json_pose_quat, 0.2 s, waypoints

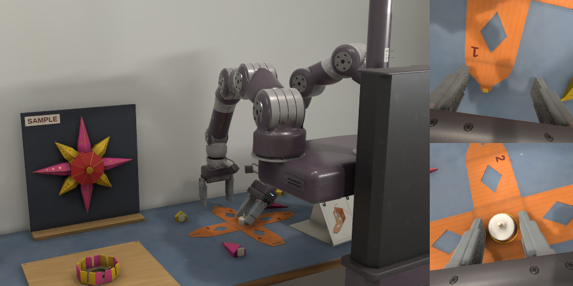R 409 57 23, 7 64 -76, 100 -9 1, 49. L 553 81 43, 2 0 -100, 0 100 0, 89. Base. Camera -966 950 655, 85 -48 -23, -50 -87 0
{"right": {"position": [0.409, 0.057, 0.023], "rotation": [0.228, -0.693, -0.634, -0.257], "gripper": 0.049}, "left": {"position": [0.553, 0.081, 0.043], "rotation": [0.009, 0.000, 1.000, 0.000], "gripper": 0.089}, "base": [0.000, 0.000, 0.000]}

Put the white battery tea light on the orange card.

{"right": {"position": [0.410, 0.057, 0.023], "rotation": [0.228, -0.693, -0.634, -0.256], "gripper": 0.060}, "left": {"position": [0.553, 0.081, 0.042]}}
